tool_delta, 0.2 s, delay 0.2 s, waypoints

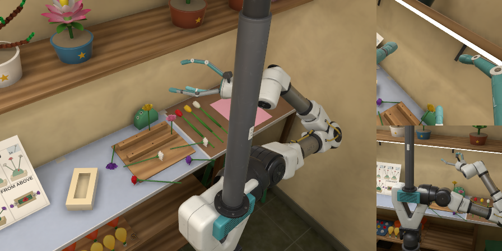R 14 675 936, -92 8 39, 40 4 92, 131, tips 0 -85 199, 37 26 206, -74 43 199. Base. Camera 1152, 3 70 72, 100 -5 0

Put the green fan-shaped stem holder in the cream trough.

R465505511500497501499t500500500i500500500m499500500 B500501500
